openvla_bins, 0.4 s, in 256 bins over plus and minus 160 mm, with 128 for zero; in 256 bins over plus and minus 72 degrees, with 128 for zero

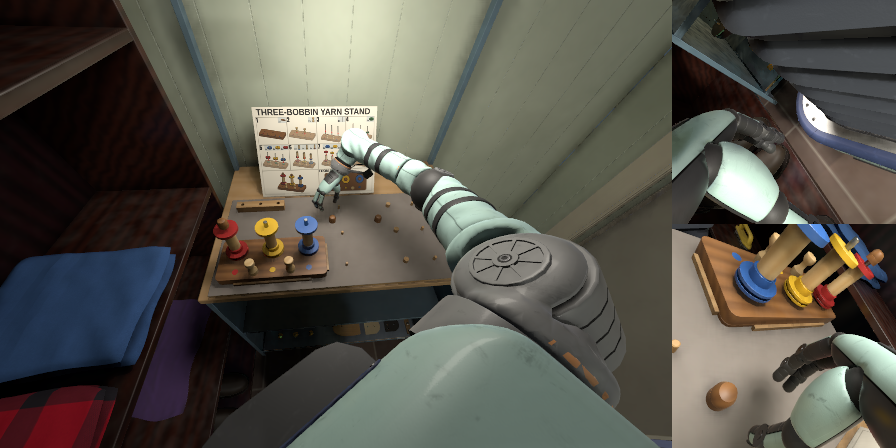R -27 -67 757, -4 63 77, -82 42 -39, 42, tips 13 12 104, 20 66 105, 6 66 105. L -245 770 614, 1 82 57, 14 56 -82, 81, tips 13 10 103, 18 -89 104, 3 -90 105. Base. Head -36 48. Camera 1437, 3 -63 -77

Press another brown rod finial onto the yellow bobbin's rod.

132 136 126 128 127 127 131 128 128 128 128 128 128 128 128 128 128 128 128 128 128 128 255 128 128 128 128 128 128 128 128 128 128 128 128 128 128
